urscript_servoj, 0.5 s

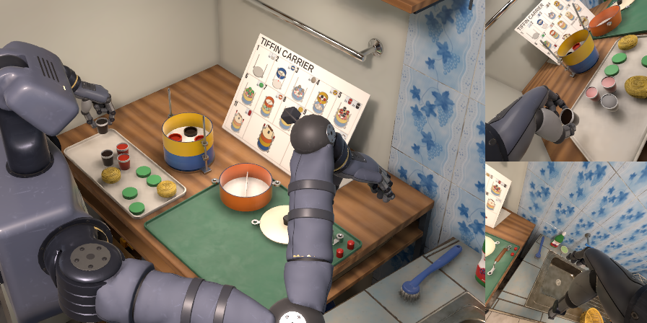R joints 84 46 -53 104 -117 99 -134, 568 -227 393, 0 0 -100, 100 0 0, 96, tips 15 -12 123, 21 106 124, 4 106 125, -13 107 122, -28 104 102. L joints 92 102 -122 75 141 -39 -72, 355 660 81, 4 -1 -100, -97 24 -4, 15, tips 15 -26 124, 15 -69 125, 6 -44 68, -10 -40 60, -21 -40 55. Torso joints 711. Base. Camera -93 -1064 1332, 36 69 -63, 88 -47 -1
servoj([1.4682, 0.8080, -0.9264, 1.8204, -2.0369, 1.7337, -2.3333]) # right
rq_move(0) # right
set_thumb([0.015, -0.012, 0.123]) # right
set_index([0.021, 0.106, 0.124]) # right
set_middle([0.004, 0.106, 0.125]) # right
set_ring([-0.013, 0.107, 0.122]) # right
set_little([-0.028, 0.104, 0.102]) # right
servoj([1.6091, 1.7746, -2.1295, 1.3047, 2.4689, -0.6720, -1.2550]) # left
rq_move(215) # left
set_thumb([0.015, -0.026, 0.124]) # left
set_index([0.015, -0.069, 0.125]) # left
set_middle([0.006, -0.044, 0.068]) # left
set_ring([-0.010, -0.040, 0.060]) # left
set_little([-0.021, -0.040, 0.055]) # left
set_torso([0.711])
set_base([0.000, 0.000, 0.0000])

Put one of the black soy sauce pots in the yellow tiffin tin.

servoj([1.5105, 1.7506, -1.8693, 1.5681, 2.1543, -0.7091, -0.9375]) # left
rq_move(255) # left
set_thumb([0.016, -0.039, 0.121]) # left
set_index([0.017, -0.056, 0.122]) # left
set_middle([0.006, -0.044, 0.064]) # left
set_ring([-0.010, -0.041, 0.057]) # left
set_little([-0.021, -0.040, 0.052]) # left
set_base([0.000, 0.000, -0.0001])
